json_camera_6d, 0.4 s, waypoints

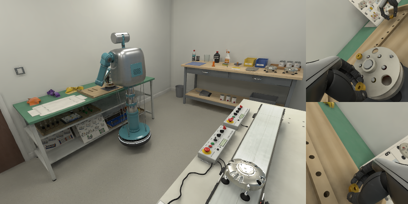R -550 -386 2642, 4 91 41, -95 -8 29, 18, tips 15 30 124, 24 63 125, 6 64 125. L -639 -278 2247, 4 91 41, 66 28 -70, 18, tips 15 -29 124, 24 -61 125, 7 -63 125. Base. Camera 739, -4 -91 -41
{"right": {"position": [-0.550, -0.386, 2.642], "rotation": [-0.296, 0.401, -0.867, -0.954, -0.083, 0.287], "gripper": 0.018, "thumb": [0.015, 0.030, 0.124], "index": [0.024, 0.063, 0.125], "middle": [0.006, 0.064, 0.125]}, "left": {"position": [-0.639, -0.278, 2.247], "rotation": [0.754, -0.298, 0.586, 0.656, 0.285, -0.700], "gripper": 0.018, "thumb": [0.015, -0.029, 0.124], "index": [0.024, -0.061, 0.125], "middle": [0.007, -0.063, 0.125]}, "base": [0.000, 0.000, 0.000]}

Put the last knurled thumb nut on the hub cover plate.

{"right": {"position": [-0.551, -0.390, 2.615], "rotation": [-0.012, 0.410, -0.912, -0.999, 0.033, 0.028], "gripper": 0.003, "thumb": [0.016, 0.038, 0.122], "index": [0.023, 0.060, 0.124], "middle": [0.006, 0.059, 0.123]}, "left": {"position": [-0.639, -0.275, 2.248], "rotation": [0.755, -0.297, 0.585, 0.655, 0.282, -0.702], "gripper": 0.003, "thumb": [0.015, -0.039, 0.121], "index": [0.023, -0.056, 0.124], "middle": [0.007, -0.059, 0.124]}, "base": [0.000, 0.000, 0.000]}
